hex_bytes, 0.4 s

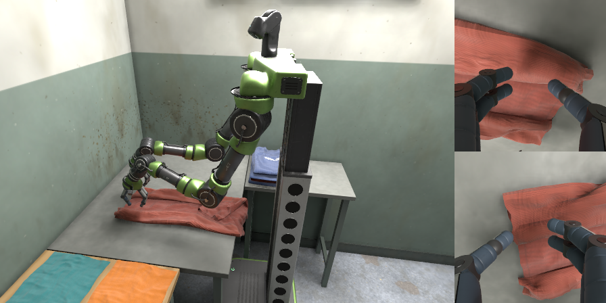R -464 852 1280, 0 100 0, 97 0 -23, 42, tips 0 -30 146, 12 29 147, -12 29 146. L -432 849 1093, -1 100 1, -100 -1 -5, 43, tips 0 31 146, 12 -29 147, -12 -29 147. Base. Camera 1760, 1 46 89, 100 -2 0

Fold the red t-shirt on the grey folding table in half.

8157FA7FD7FF80080EAAA8008008008008008008008008007ED9CA834822825862A8F800800800800800800800800800800800800
